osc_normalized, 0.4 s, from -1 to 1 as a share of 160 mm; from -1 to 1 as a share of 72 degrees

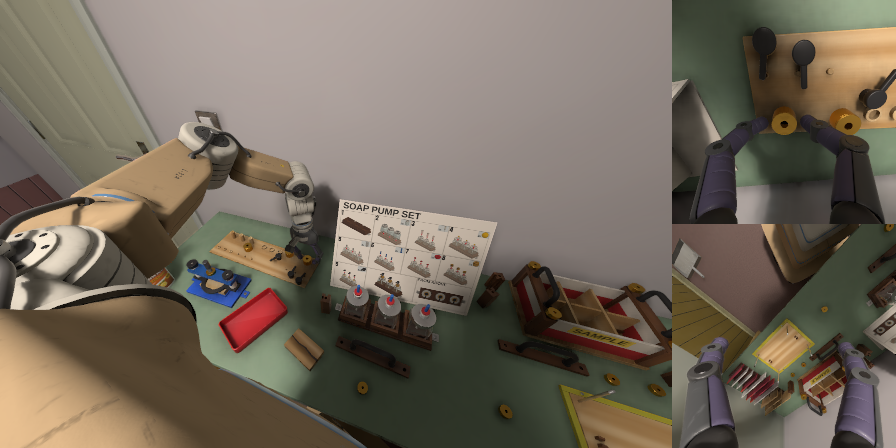R 282 -314 356, 0 0 -100, 50 87 0, 126, tips 0 -74 146, 0 74 147. L 413 424 28, 0 0 -100, -25 97 0, 37, tips 0 27 146, 0 -26 147. Base. Head 38 42. Camera 90 51 623, 59 45 -67, 61 -79 0

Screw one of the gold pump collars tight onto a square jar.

[0.000, 0.000, 0.000, 0.000, 0.000, 0.000, -1.00, 0.000, 0.000, 0.000, 0.000, 0.000, 0.000, -0.001, -0.001, -0.002, 0.000, 0.000, 0.000, 0.57, 0.000, -0.032, 0.000, 0.000, 0.032, 0.000, 0.000, 0.000, 0.000, 0.000, 0.000]
